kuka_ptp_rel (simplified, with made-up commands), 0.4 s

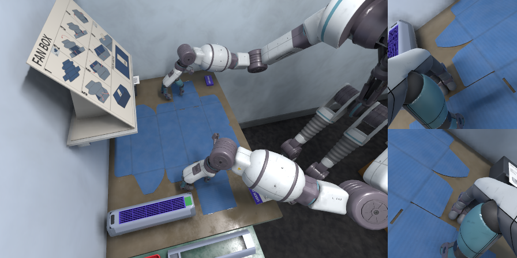R joints 28 39 19 95 35 -81 5, 625 -635 29, -13 4 -99, 95 -30 -13, 51, tips 21 22 153, 30 93 155, 6 93 154. L joints 74 13 -59 81 31 -77 37, 791 -100 28, -13 4 -99, -94 30 14, 50, tips 21 -23 153, 30 -93 154, 6 -93 155. Torso joints 474. Base. Camera 967 203 846, -29 -54 -79, -86 51 -3

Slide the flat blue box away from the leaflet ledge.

R: PTP_REL {A1 -0.11, A2 -0.13, A3 -0.07, A4 -0.21, A5 -0.09, A6 0.35, A7 -0.08}
L: PTP_REL {A1 -0.16, A2 0.00, A3 -0.05, A4 0.00, A5 -0.13, A6 0.12, A7 0.05}
L: GRIP(49.4)
